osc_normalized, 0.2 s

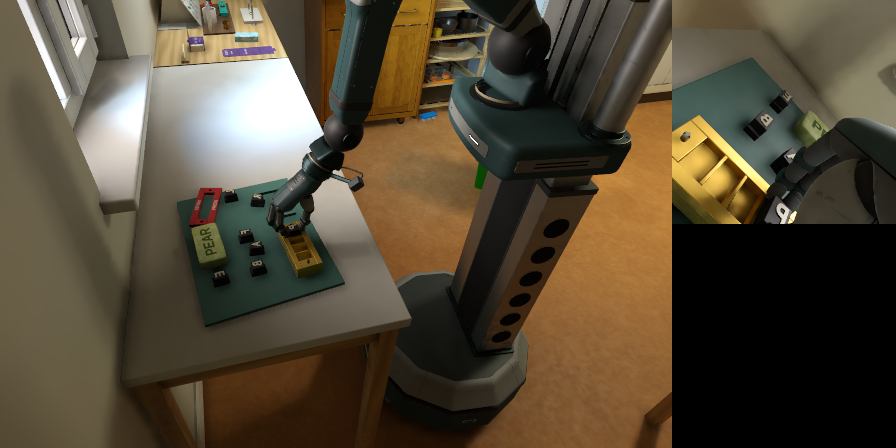R 521 120 852, 2 -4 -100, 96 28 0, 20, tips 15 27 124, 20 62 125, 4 62 125. Camera 542 796 1479, -12 -73 -67, -99 14 3

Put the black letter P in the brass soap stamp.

[-0.001, 0.000, 0.003, 0.000, 0.000, 0.000, 0.51, -0.001, -0.043, 0.006, 0.001, 0.043, 0.007, 0.000, 0.026, 0.002]
